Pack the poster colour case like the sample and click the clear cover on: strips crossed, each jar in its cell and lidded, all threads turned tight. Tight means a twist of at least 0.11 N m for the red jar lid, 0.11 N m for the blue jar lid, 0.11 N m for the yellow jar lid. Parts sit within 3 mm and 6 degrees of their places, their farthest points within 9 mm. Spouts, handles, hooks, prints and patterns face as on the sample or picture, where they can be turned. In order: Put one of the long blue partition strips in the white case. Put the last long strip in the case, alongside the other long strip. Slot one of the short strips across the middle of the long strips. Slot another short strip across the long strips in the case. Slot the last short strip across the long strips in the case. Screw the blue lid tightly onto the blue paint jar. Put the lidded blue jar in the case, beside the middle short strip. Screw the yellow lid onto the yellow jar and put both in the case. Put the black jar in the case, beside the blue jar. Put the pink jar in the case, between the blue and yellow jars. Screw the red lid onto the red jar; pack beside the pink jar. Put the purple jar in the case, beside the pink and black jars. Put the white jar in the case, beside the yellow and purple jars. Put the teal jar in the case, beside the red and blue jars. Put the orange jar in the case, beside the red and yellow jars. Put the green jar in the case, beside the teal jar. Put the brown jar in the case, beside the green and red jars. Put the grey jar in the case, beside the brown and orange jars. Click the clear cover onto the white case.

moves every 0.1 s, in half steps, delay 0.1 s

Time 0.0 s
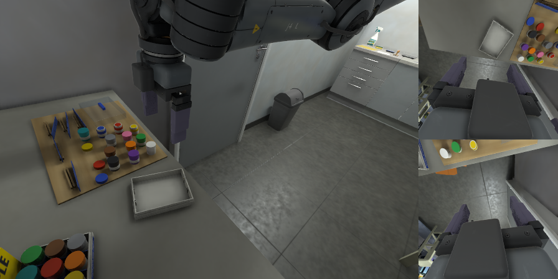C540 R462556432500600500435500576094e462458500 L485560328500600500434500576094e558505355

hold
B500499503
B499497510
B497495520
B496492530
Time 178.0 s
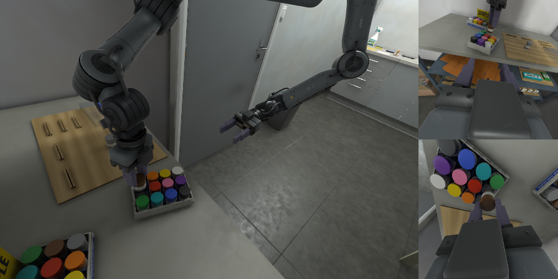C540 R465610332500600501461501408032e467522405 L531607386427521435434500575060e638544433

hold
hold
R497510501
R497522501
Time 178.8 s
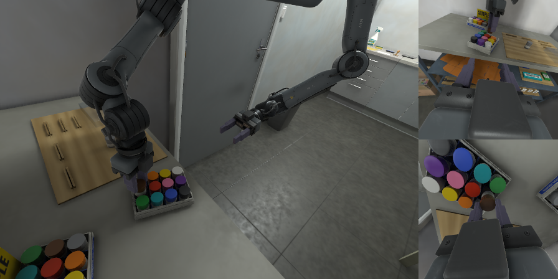C540 R465618332500600501461501408032e469522403 L531607386427521435434500575060e638544433

R501518498
R500510500497500501510
R500506500
R499502502500500500500
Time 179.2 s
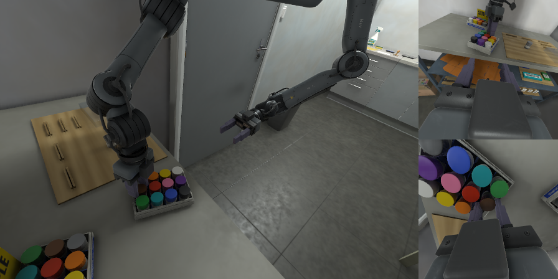C540 R465622332500600500461500408032e471522403 L531607386427521435434500575060e638544433

R501500498
hold
R500500500
hold
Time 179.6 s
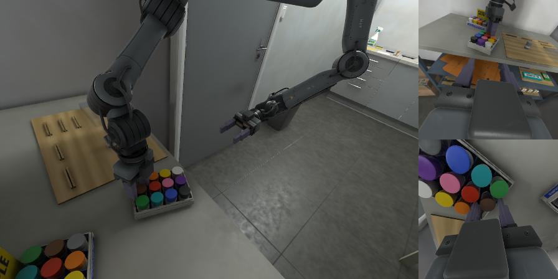C540 R465622332500600500461500408042e471522402 L531607386427521435434500575060e638544433

hold
R500486500
R498476504
R483474519
R467480540
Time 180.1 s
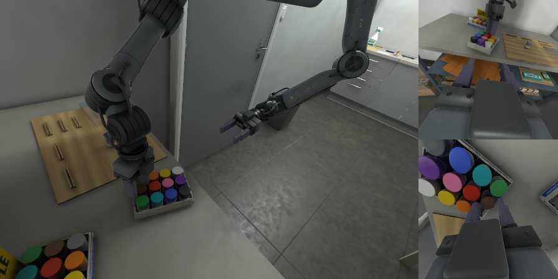C540 R465620333500600500461499408042e470522404 L531607386427521435434500575060e638544433

R452486560
R442494573501500498506
R437498580
R437500580e450506574
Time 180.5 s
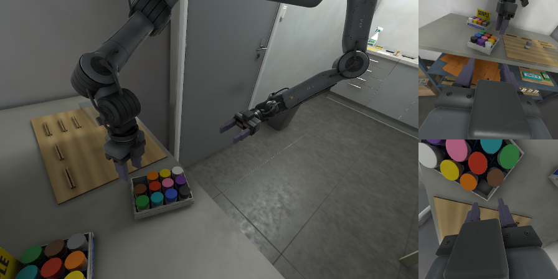C540 R455616345500600500461500408042e458525416 L531607386427521435434500575060e638543433

R438502578e456502572
R438502578
R438500578
R437500580
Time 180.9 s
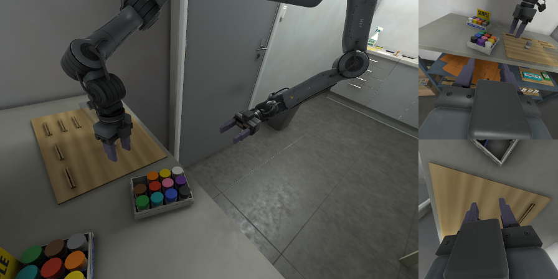C540 R442616362500600500461500408048e448525432 L531607386427521435434500575060e638543433

R439502576
R444502569
R457500553
R474500535
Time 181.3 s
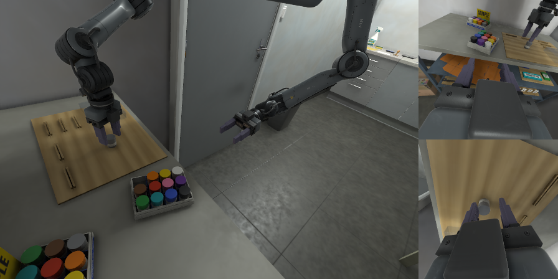C540 R428616379500600500461500408048e439521447 L531607386427521435434500575060e638543433

R489500515
R497500503
hold
hold
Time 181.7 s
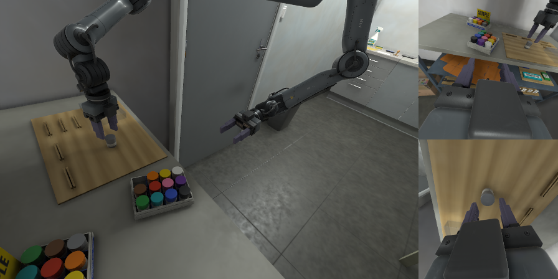C540 R425616383500600500461500408048e437519450 L531607386427521435434500575060e638543433

R502510501
R502518501
R500522500
R500520500500498500460
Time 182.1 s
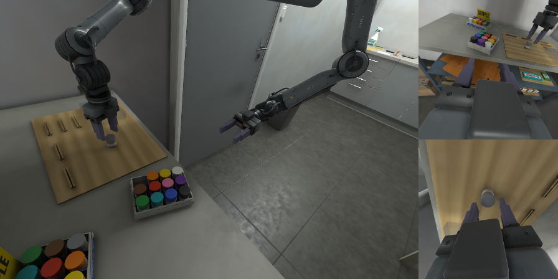C540 R425618383500600500461500408048e438520450 L531607386427521435434500575060e638543433

R502514501500498500460
R500508500500500500460
hold
hold
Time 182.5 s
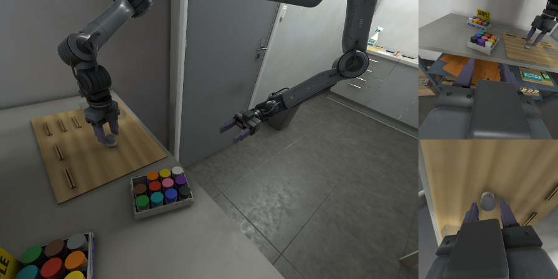C540 R425622383500600500462500408048e439521449 L531607386427521435434500575060e638543433

R500500500500500500460
hold
hold
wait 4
R500486500
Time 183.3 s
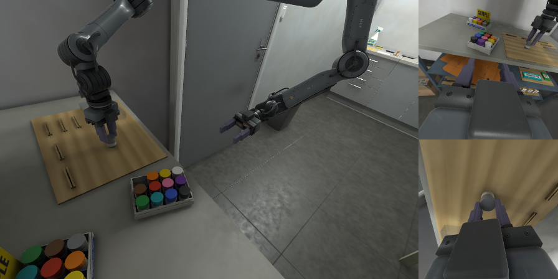C540 R425622383500600500462500408032e439521449 L531607386427521435434500575060e638543433

R503470499
R502454494
R509448489e492490503
R528456466e503500482
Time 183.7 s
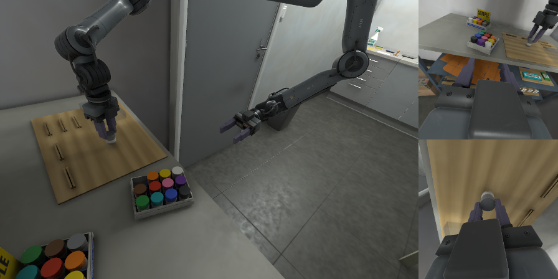C540 R425616383500600500462500408032e437519450 L531607386427521435434500575060e638543433

R550468445e506498457
R562482431e509496439
R562492427e519502430
R565498426
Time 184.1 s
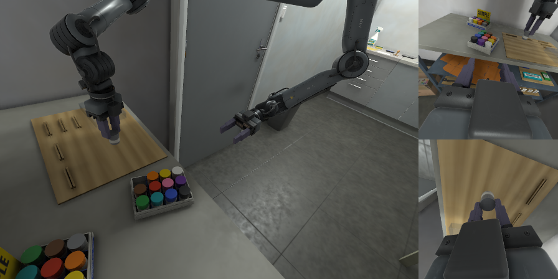C540 R435608372500600500462500408032e438518442 L531607386427521435434500575060e638544433

R565500426
R567500424
R566500424499500502500
R561500428
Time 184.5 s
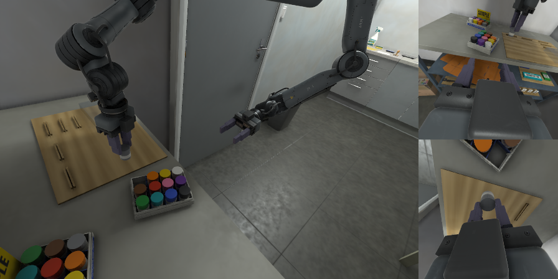C540 R449608356500600500462500408032e447521426 L531607386427521435434500575060e638544433

R556502437
R538508458
R520512478
R507510494
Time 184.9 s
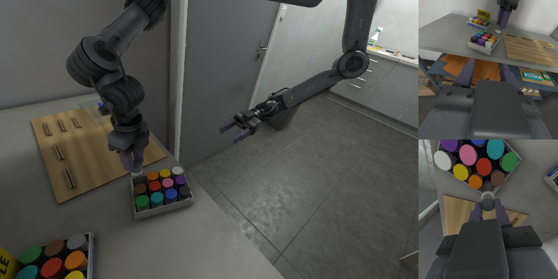C540 R461609342500600500462500408032e457522414 L531607386427521435434500575060e638544433

R501506498
hold
hold
hold
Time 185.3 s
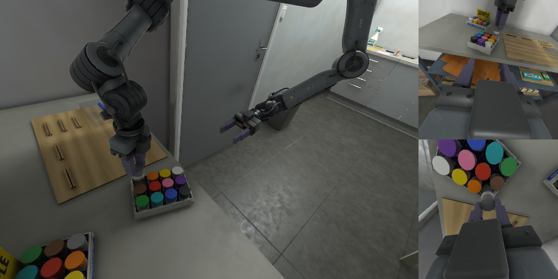C540 R462611341500600500462500408032e458522413 L531607386427521435434500575060e638544433

hold
R498512499
R498524499
R500532500
R503536499
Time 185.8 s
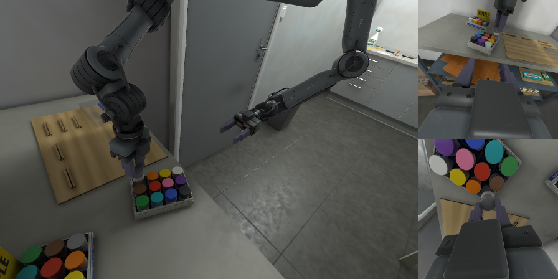C540 R461613341500600500462500408032e459523412 L531607386427521435434500575060e638544433

R503534499
R500528500
R498520499
R500512500500500500510
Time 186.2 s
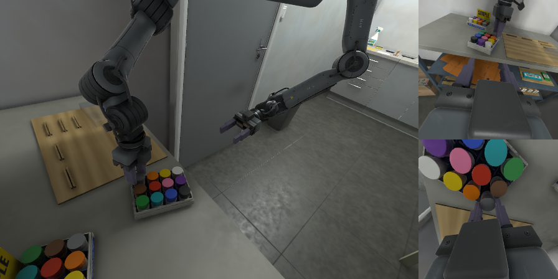C540 R461621341500600500462500408032e462524411 L531607386427521435434500575060e638544433

hold
R500502500
hold
hold
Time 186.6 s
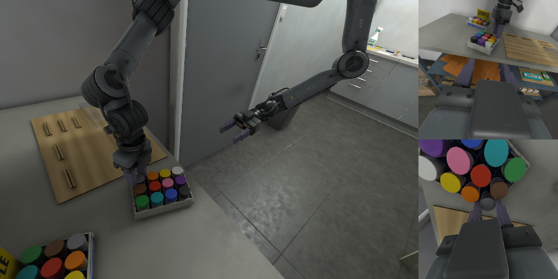C540 R461622341500600500462500408041e463524410 L531607386427521435434500575060e638544433

hold
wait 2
R499486502
R496472505
R480472526500504500500
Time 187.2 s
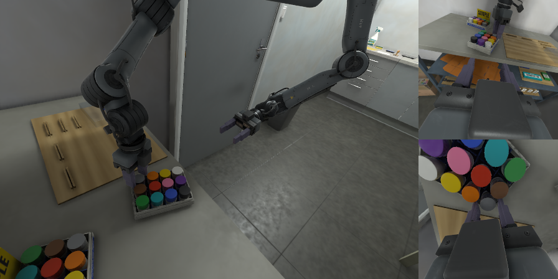C540 R462621341500600500462500408042e462524411 L531607386427521435434500575060e638544433

R464478552500506500490
R450488576501508498500
R441494586501510498500
R438498589500512500500
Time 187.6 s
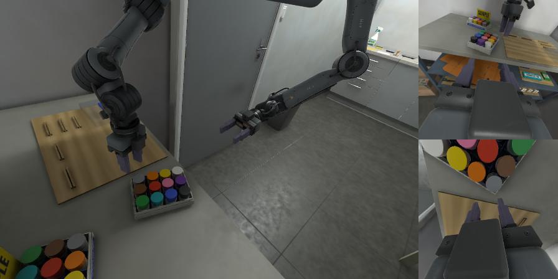C540 R454616352500600500458500409042e452524422 L531607386426521435434500575060e638543433

R438500589500512500500e451488583
R440502589501510498500
R439502591501510498500
R437500590500512500500
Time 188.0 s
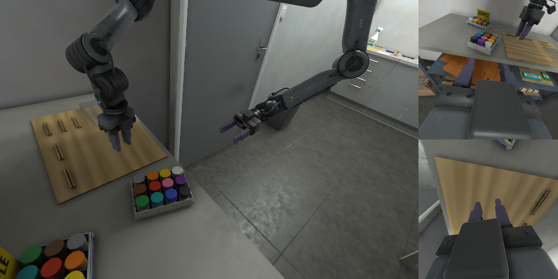C540 R441616371500600500450500413032e441521440 L531607386427521435434500575060e638543433

R437500590500512500500
R437500590500510500500
R438500589500510500500
R438502589500510500500e480464561
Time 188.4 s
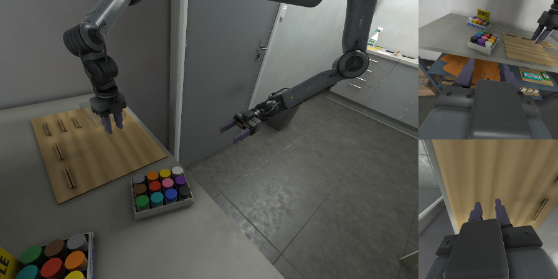C540 R427616391500600500443500418032e432512456 L531607386426521435434500575060e638543433

R439502591502512501500
R438502593502512501500
R437500590500510500500
R437500590500510500500
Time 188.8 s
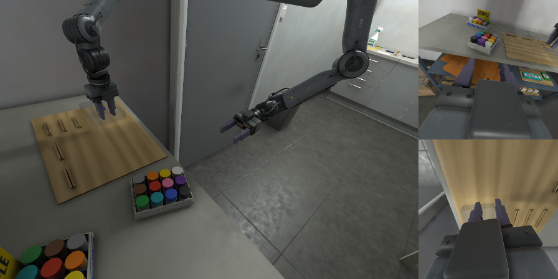C540 R413616411500600500437500423032e428504469 L531607386427521435434500575060e638543433

R443502587500510500500
R456502566500508500500
R470500544500506500500
R484500522
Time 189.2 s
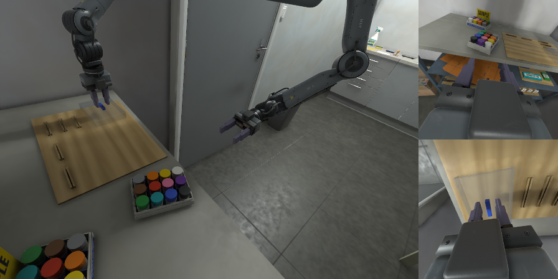C540 R401616429500600500431500427032e428499479 L531607386427521435434500575060e638543433

R493500510
R498500504
hold
hold
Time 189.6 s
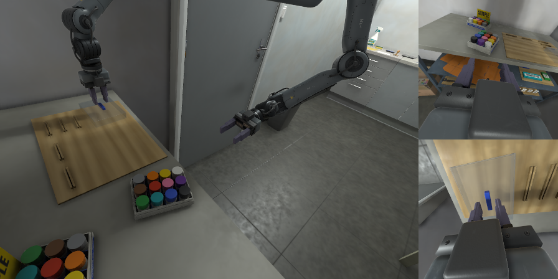C540 R399616432500600500430500428032e428498480 L531607386427521435434500575060e638543433

R501512498
R502522496
R502524496
R498522499499502502468
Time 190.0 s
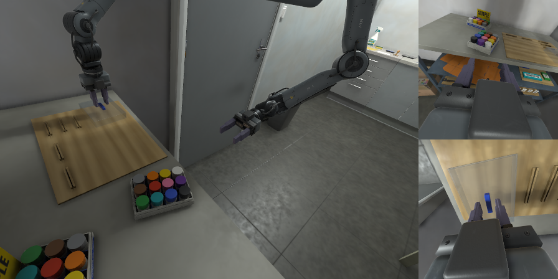C540 R399619431500600500430500428032e428500479 L531607386427521435434500575060e638544433

R498516499
R500510500
R500504500
hold
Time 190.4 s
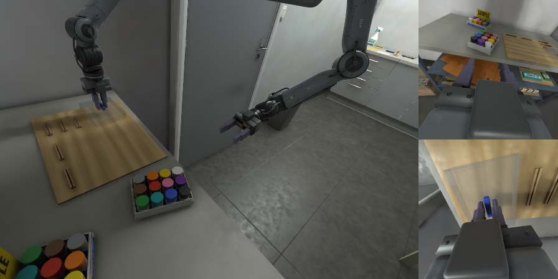C540 R399622431500600500430499429012e429503478 L531607386427521435434500575060e638544433

hold
R500484500
R503464497500498500500
R513448484500494500500e492476514
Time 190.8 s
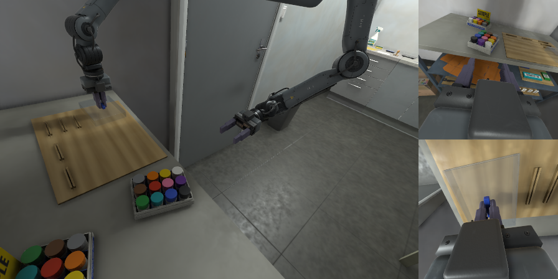C540 R399620431500600500430499429011e429502478 L531607386427521435434500575060e638544433

R527444468501488498500e500488515
R544456447501480498500e499498497
R561472428500476500500
R568488418500474500500
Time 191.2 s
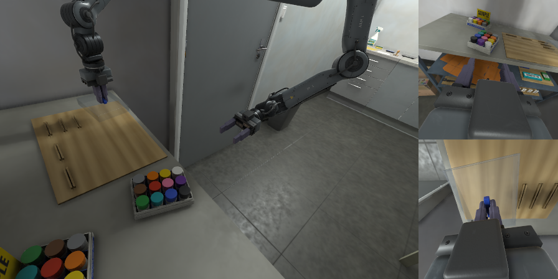C540 R406610423500600500439500421011e428498481 L531607386427521435434500575060e638543433

R568496418500472500500
R568498418500470500500e490504432
R570500419500470500500e494508428
R569500421500472500500
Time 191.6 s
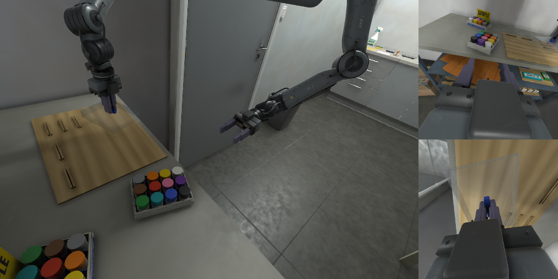C540 R422609405499600500457500410011e426499469 L531607386427521435434500575060e638544433

R569500421500472500500
R570500419501472498500
R571498417499472497500
R571498417498472499500
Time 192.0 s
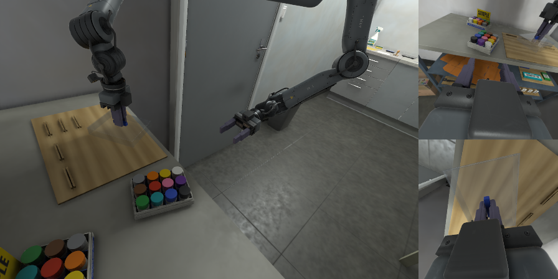C540 R437609387500600501478501403011e429507454 L531607386427521435434500575060e638544433

R571500417500472500500
R571498417500472500500
R569498416498472499500
R568498418498472499500
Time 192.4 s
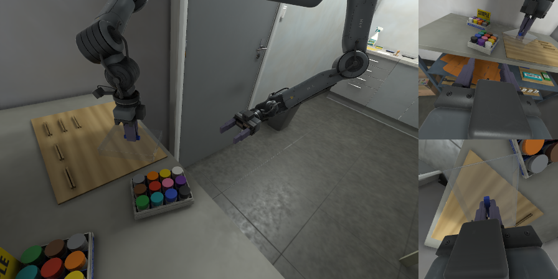C540 R453609369500600500499500400011e437517439 L531607386427521435434500575060e638544433

R570498419500472500500
R571500417499472502500
R570500419499472502500
R568500423500472500500
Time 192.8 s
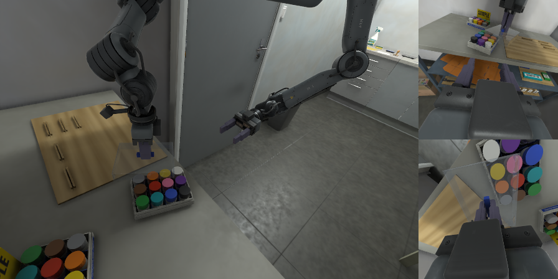C540 R468609351500600500521500402011e450521422 L531607386427521435434500575060e638544433

R562500427500474500500
R544506447498482499500
R523510471498490499500
R508510491
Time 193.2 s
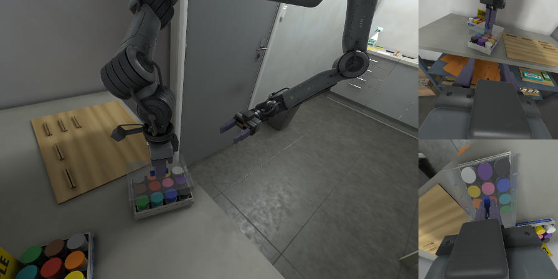C540 R480610338500600500537500407011e463521407 L531606386427521435434500575060e638544433

R503504497
R500502500
hold
hold
hold
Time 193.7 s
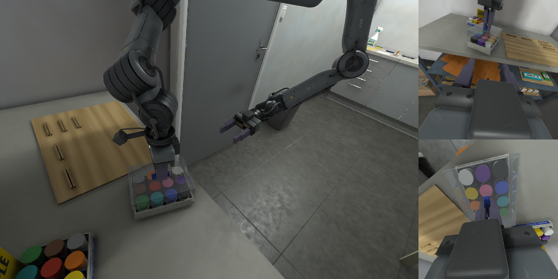C540 R480611337500600500538500407011e464521406 L531607386427521435434500575060e638543433

R500510500
R499520502500498500500
R501524503
R500522500
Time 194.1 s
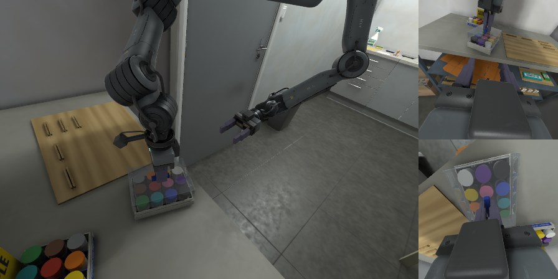C540 R480614337500600500538500408011e465521406 L531607386427521435434500575060e638543433

R500518500
R500514500
R502510501
R500508500
